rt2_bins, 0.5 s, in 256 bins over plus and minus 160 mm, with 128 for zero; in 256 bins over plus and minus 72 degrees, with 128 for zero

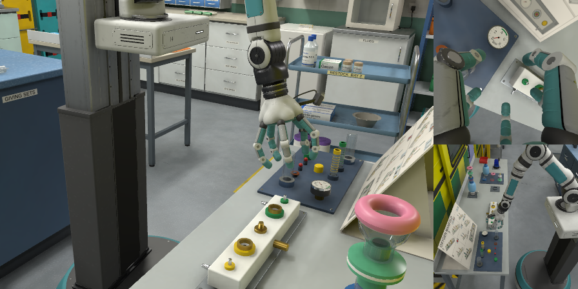R 537 -132 113, 35 -10 -93, -38 -92 -4, 98, tips 0 -62 146, 52 -17 147, 32 44 147, -32 44 146, -52 -17 147. Base. Camera 720 -1065 515, -35 86 -38, 92 39 4

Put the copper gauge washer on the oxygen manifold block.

0 123 211 133 137 155 135 161 128 140 128 115 133 128 120 116 128 136 117 128 141 133 128 128 128 128
